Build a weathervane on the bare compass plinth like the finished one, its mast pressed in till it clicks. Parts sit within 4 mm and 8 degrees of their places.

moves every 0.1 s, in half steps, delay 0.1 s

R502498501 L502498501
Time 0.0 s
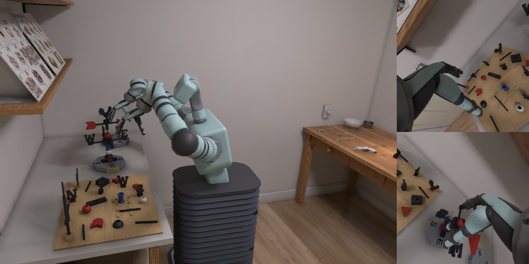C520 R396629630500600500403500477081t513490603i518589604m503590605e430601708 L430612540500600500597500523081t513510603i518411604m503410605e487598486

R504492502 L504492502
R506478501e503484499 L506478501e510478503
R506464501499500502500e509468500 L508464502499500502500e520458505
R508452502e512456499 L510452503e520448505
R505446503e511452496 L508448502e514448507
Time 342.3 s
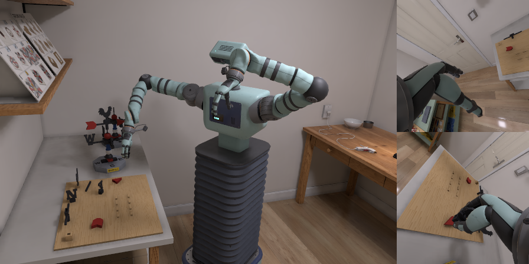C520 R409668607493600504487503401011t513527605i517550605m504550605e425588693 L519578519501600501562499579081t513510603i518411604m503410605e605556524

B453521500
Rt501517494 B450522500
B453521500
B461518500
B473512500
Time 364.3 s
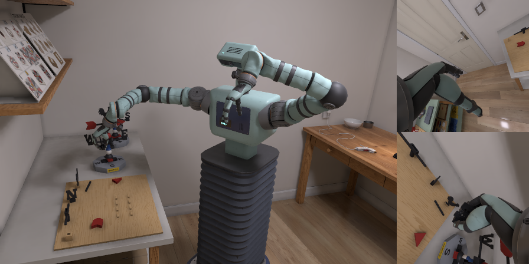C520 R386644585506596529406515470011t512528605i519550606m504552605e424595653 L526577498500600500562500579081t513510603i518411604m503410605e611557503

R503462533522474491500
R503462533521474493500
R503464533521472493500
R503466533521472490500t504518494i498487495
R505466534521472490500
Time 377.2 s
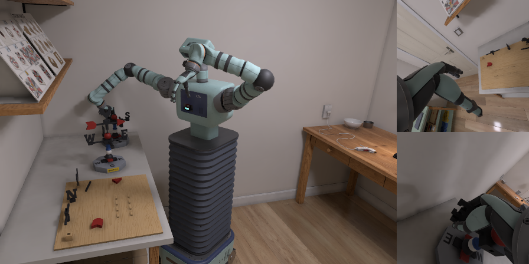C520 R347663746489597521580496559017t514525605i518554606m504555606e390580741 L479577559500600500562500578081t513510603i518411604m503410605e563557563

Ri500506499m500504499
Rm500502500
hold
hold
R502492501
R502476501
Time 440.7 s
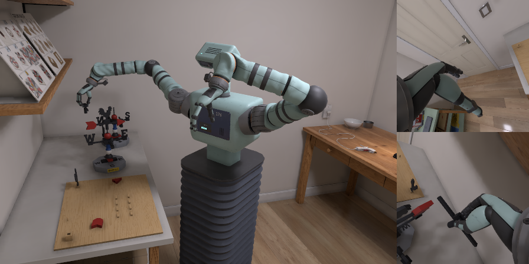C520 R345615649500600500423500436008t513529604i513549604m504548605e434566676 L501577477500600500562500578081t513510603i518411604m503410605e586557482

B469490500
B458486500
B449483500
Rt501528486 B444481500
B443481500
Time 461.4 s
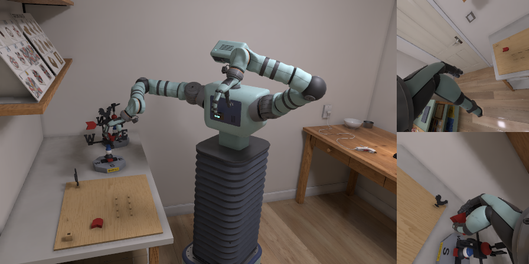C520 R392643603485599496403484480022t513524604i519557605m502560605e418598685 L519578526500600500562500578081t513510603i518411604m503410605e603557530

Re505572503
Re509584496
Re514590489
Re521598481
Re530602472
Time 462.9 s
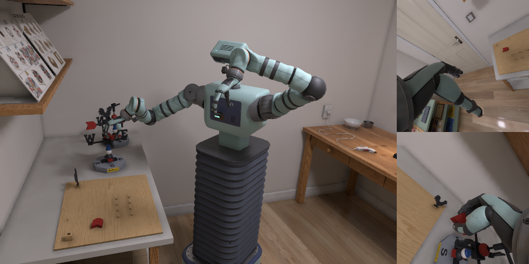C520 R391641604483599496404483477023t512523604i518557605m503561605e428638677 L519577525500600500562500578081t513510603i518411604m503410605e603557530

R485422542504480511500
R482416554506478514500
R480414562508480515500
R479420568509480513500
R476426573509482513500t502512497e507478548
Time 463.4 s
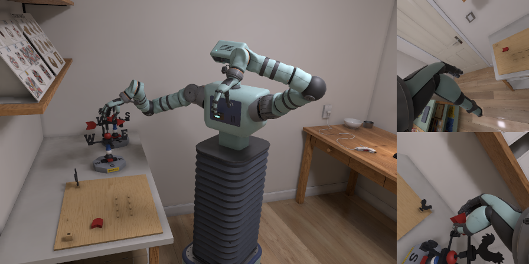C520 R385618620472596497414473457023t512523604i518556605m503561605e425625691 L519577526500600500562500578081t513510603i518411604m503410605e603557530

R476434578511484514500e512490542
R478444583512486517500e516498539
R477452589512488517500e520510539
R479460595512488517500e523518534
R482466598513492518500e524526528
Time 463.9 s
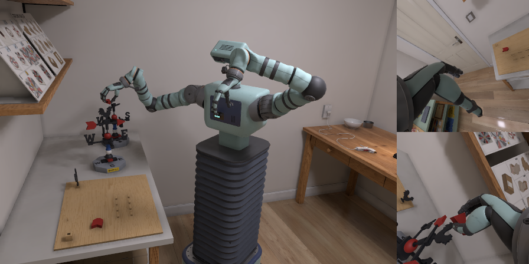C520 R378603644458591501426466442023t513523604i518557605m503561605e430626702 L519577526500600500562500578081t513510603i518411604m503410605e603557530

R483474599514494521500
R487480601514496521500
R490486605512498522500
R492490604512500522500
R492492604511502523500e530542499
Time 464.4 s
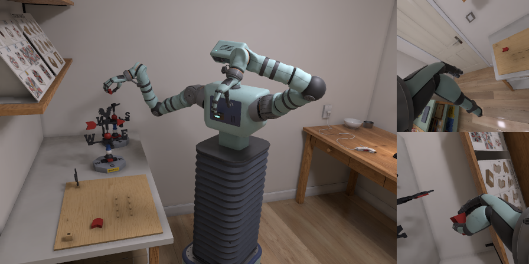C520 R374598672441580508436459435023t513523604i518557605m503561605e439635708 L519577526500600500562500578081t513510603i518411604m503410605e603557530

R494494605510504525500e527544491
R499496605508506524500e526540493
R501498604507506526500e524536492
R501496604504508527500e522532488
R503496605504508527500e517526488
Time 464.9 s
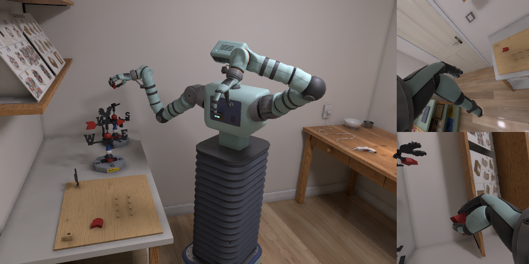C520 R373596701423562516445449434023t513523604i518557605m503561605e445645706 L519577526500600500562500578081t513510603i518411604m503410605e603557530

R503496605504508527500e513522487
R504498603501510530500e509518487
R506500604499510529500e505514485
R506504604496510529500e500510487
R504510603495510529500e499506488
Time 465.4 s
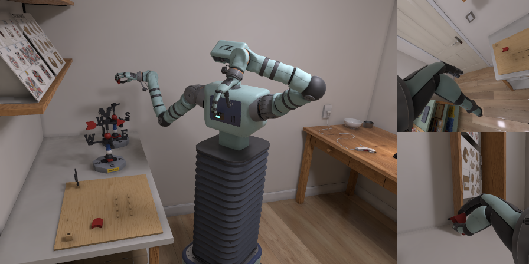C520 R373595730411539522456435438023t513523604i518557605m503561605e448649703 L519577526500600500562500578081t513510603i518411604m503410605e603557530

R502522602495510529500e496504489
R502532598494508530500e495502488
R501554583492508529500e494506481
R496574565491508527500e494510472
R491592536492508525500t503511497i498493498m501493498e492516458
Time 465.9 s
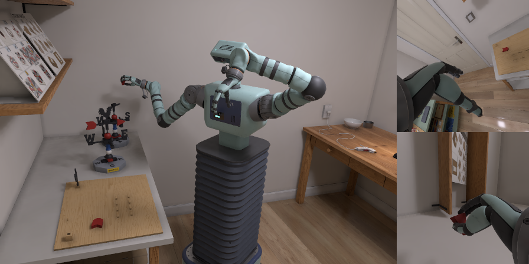C520 R374607755405515527472421445023t513523604i518557605m503561605e447650700 L519577526500600500562500578081t513510603i518411604m503410605e603557530

R488602510492506525500e492518449
R488598489492506521500
R489584477495504515500
R492566476495502509500
R495550479
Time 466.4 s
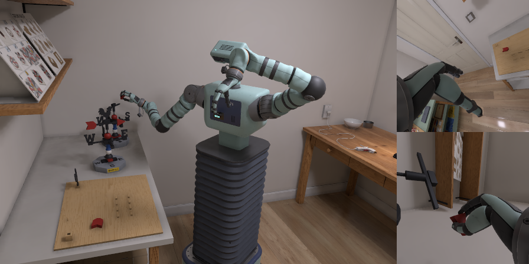C520 R370630754405500530484415451023t514523604i518557605m503560605e446654690 L518577526500600500562500578081t513510603i518411604m503410605e603557530

R497538483500500500500
R498530486t500511497i499494498
R499514493
R501502498
hold
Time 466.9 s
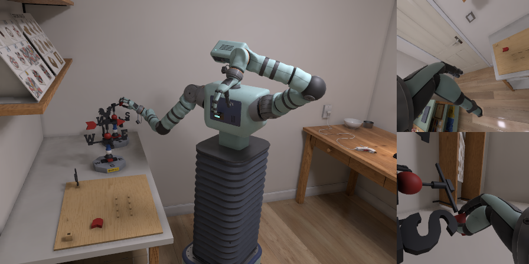C520 R369638750405500531484414451023t514523604i518557604m503560605e446656686 L519577526500600500562500578081t513510603i518411604m503410605e603557530

hold
hold
hold
R504496500
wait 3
R504498497504506502500
R503500495508510502500
R501498494508510502500
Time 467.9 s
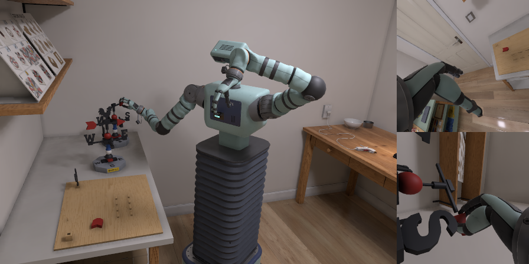C520 R369638750405499532484415450023t513523604i518557604m503560605e446656685 L519577526500600500562500578081t513510603i518411604m503410605e603557530

R501496494505506503500
R503496495e492496489
R502496496t499511497i499494499
R501496498
R503496499
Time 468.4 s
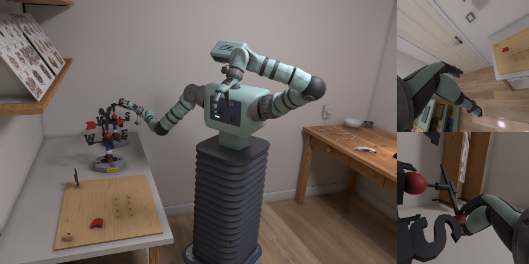C520 R369639748407497537482417448023t513523604i518557605m503560605e445656682 L519577526500600500562500578081t513510603i518411604m503410605e603557530

R504498497
hold
R501496498
hold
R500496500
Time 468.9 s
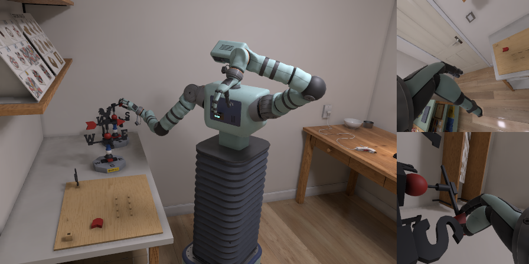C520 R369639748407497537482417448023t512523604i518556605m503560605e445656681 L519577526500600500562500578081t513510603i518411604m503410605e603557530

Rt502511497
R503496499
R504496497
hold
hold
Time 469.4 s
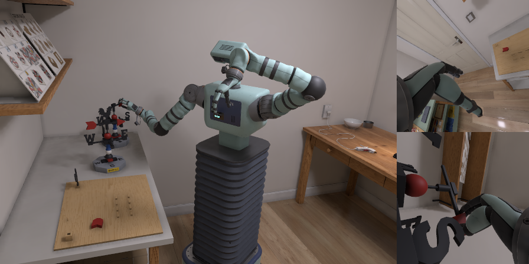C520 R369639747407497537482417448023t512523604i518557605m503560605e445656681 L519577526500600500562500578081t513510603i518411604m503410605e603557530

hold
R501496494
R499498488497500501500
R498498486496500500500
R498498486496500500500
R500498491
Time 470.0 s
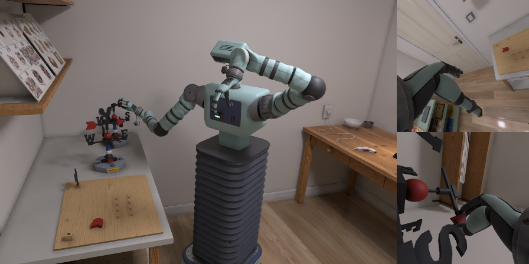C520 R368639745407497537482416449023t512523604i518557605m503560605e444656678 L519577526500600500562500578081t513510603i518411604m503410605e603557530

hold
hold
hold
Rt502509498i499496499m501495498
Rt501503500i500499500m500498500
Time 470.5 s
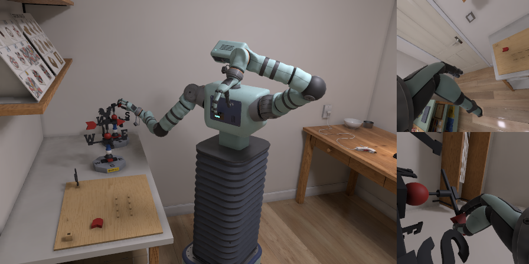C520 R368639744407497537483415450023t512523604i518556605m503560605e444656677 L519577526500600500562500578081t513510603i518411604m503410605e603557530

Rt500499500i500501500m500501500
Rt500499500
Rt500498500i500502500m501502500
Rt500498500i500503500m501502500
Rt500494500i500506500m501505500
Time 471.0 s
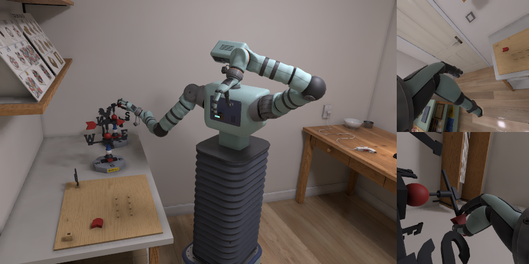C520 R368639744407497537483415450029t512520604i518559605m503563606e444656677 L519577526500600500562500578081t513510603i518411604m503410605e603557530

Rt501491500i500509500m501508499
Rm501508499
Rm500503499
Rm500498500
hold
R504496500
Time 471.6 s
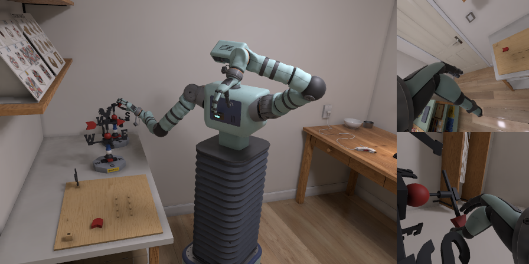C520 R367639744407497537483415450044t513511604i518567605m504569605e444656677 L519577526500600500562500578081t513510603i518411604m503410605e603557530

R521496495
R539496486
R559486476
R573474470e533526461
R578462465504492497500e541528472
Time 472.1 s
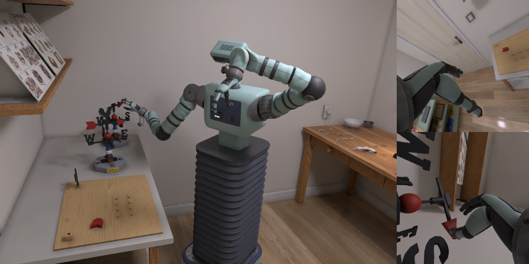C520 R377637740407498537482415450044t513511604i518567605m504568605e448660673 L518577526500600500562500578081t513510603i518411604m503410605e603557530

R577454463507486495500e550530494
R569452461513478491500e554530516
R559452463517474488500
R548454459516472486500
R540456455516472486500
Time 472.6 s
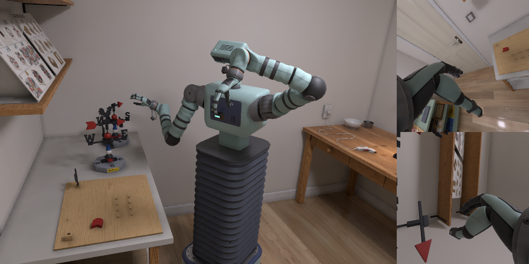C520 R396625727402505519484424437044t513511604i518567605m504568605e465669675 L519577526500600500562500578081t513510603i518411604m503410605e603557530

R531458453518472487500
R523460451518472487500
R516464450518472487500e523496556
R512468450519474485500e514490556
R506472449521474486500
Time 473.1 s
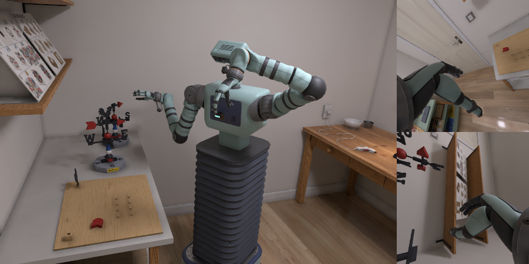C520 R402616713402518496491438422044t513511604i518567605m504568605e473669690 L519577525500600500562500578081t513510603i518411604m503410605e603557530

R500478446521474486500
R498482445521474486500
R496486446521474486500
R496492446521476486500e489476544
R494498445521476486500e486476538
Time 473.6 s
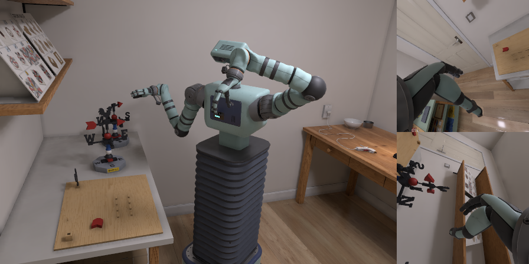C520 R401613698408533480502453412044t513511604i518567605m504568605e474665702 L519577526500600500562500578081t513510603i518411604m503410605e603557530

R493504447522476488500e485476535
R494508450522476488500e485474535
R496512451522476487500e484474532
R497516453522476487500e482474527
R498514459519480489500
